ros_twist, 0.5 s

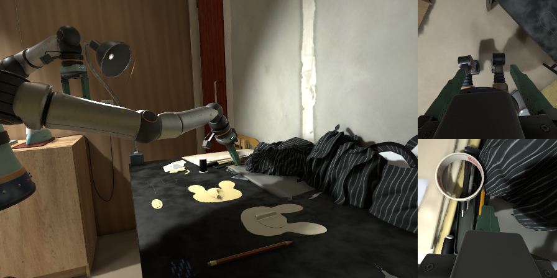R 670 -499 20, 47 -18 -86, -50 -86 -9, 0. L 342 -65 255, 0 0 -100, 0 -100 0, 80. Camera -241 -841 266, 88 45 -16, 44 -89 -5

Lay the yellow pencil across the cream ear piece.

right_twist: {linear: {x: 0.008, y: 0.014, z: 0.002}, angular: {x: 0.14, y: -0.09, z: 0.00}}
right_gripper: {position: 0.011}
left_twist: {linear: {x: 0.000, y: 0.000, z: 0.000}, angular: {x: 0.00, y: 0.00, z: 0.00}}
left_gripper: {position: 0.080}
